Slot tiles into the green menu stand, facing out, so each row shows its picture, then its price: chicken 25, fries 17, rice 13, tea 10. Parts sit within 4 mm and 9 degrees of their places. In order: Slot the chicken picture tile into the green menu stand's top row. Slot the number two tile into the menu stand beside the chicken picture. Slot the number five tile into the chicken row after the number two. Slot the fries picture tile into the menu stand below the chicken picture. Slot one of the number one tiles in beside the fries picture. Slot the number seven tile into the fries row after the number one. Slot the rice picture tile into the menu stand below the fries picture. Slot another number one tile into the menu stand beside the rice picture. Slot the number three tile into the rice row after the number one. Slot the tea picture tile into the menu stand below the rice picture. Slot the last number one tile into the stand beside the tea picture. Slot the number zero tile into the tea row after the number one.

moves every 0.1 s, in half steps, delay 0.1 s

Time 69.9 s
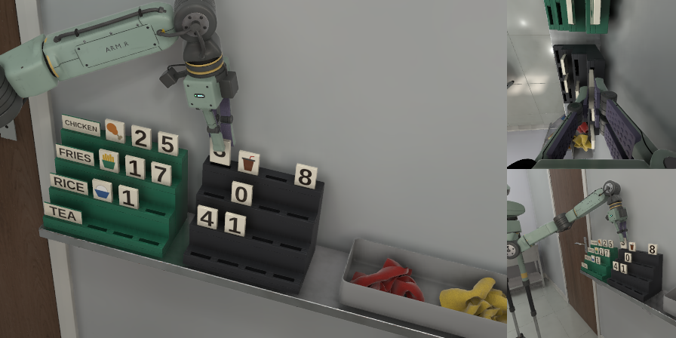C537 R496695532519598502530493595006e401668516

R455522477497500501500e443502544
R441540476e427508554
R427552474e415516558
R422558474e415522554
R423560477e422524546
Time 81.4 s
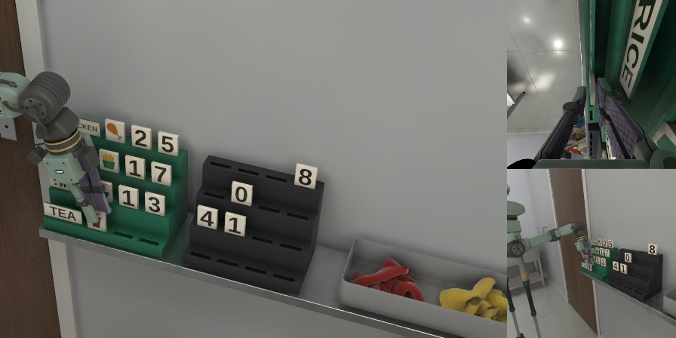C537 R439735527528596496530495595015e333691542

R496432492501500504500
R500432487502500507500
R518446483501500509500e540452492
R540462482503500509500
R564480483503498509500
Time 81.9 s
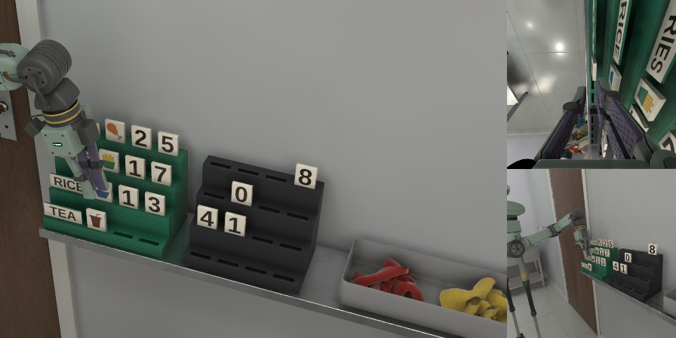C537 R440719524524597497531495595015e338680541

R587488485503498509500
R602494485503500509500e616478482
R604498484502500507500e616482473
R604498486504500508500e617488465
R608498485504500508500e620494456
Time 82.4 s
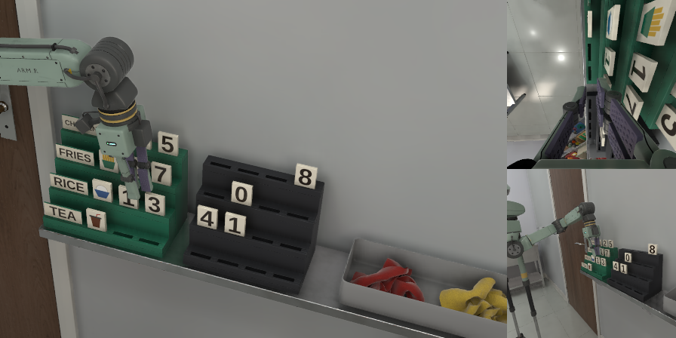C537 R462715520515599499530496595015e366673536

R608498485504500508500e619498447
R606498487504498508500e618502436
R603500488504498508500e616506425
R597504488504500506500e610510416
R583514492504500506500e595516416
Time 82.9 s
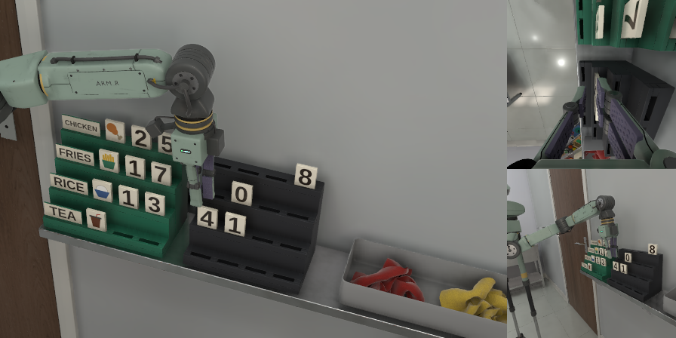C537 R490715516506600501530497595015e399673520

R566524492504500506500
R537536497503500503500
R515546501
R503540505
R501528503
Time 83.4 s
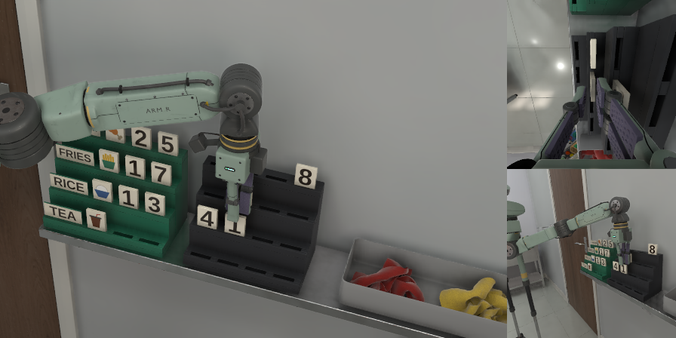C537 R504721514501600503530496595015e415678505

R500514500
hold
hold
hold
R500500500500500500485
